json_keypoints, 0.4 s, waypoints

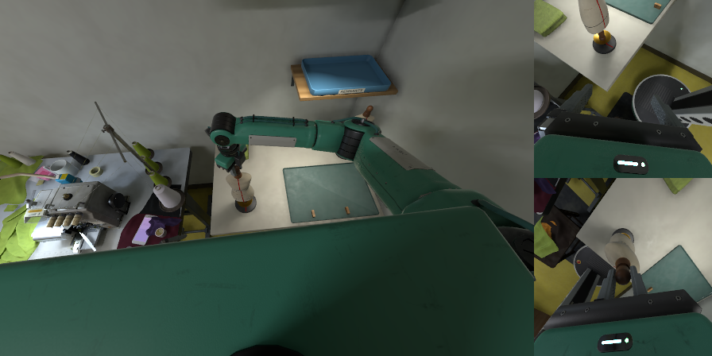R 497 53 338, 0 -1 -100, 80 -60 0, 27. L 248 254 206, 39 -54 -74, -89 -42 -16, 110. Base. Camera 119 -23 915, 49 -5 -87, -12 -99 -1
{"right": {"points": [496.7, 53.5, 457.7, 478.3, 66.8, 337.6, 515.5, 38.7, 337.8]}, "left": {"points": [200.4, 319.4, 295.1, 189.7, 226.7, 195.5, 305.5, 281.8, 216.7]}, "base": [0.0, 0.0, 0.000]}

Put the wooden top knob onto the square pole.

{"right": {"points": [496.8, 53.4, 450.1, 480.7, 64.8, 330.0, 513.2, 40.3, 330.2]}, "left": {"points": [200.3, 319.2, 295.1, 189.7, 226.5, 195.5, 305.5, 281.7, 216.7]}}
